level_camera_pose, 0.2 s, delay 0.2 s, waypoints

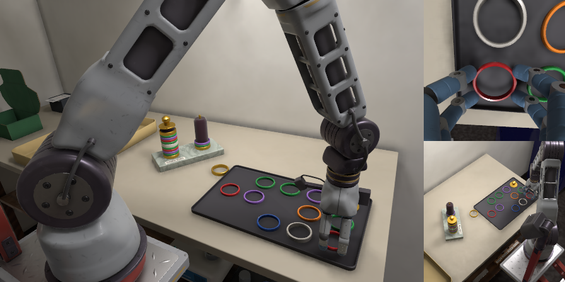R 231 496 500, 0 100 0, 43 0 90, 43, tips 19 -29 147, 18 30 147, -18 29 147, -18 -29 146. Base. Camera 524, -3 44 90, 100 7 0
R558624375500600500543500590043t500500500i500500500m500500500r500500500 B500500500

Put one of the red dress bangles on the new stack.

R551607387499600500542500591028t500504499i500496499m500496499r500502499
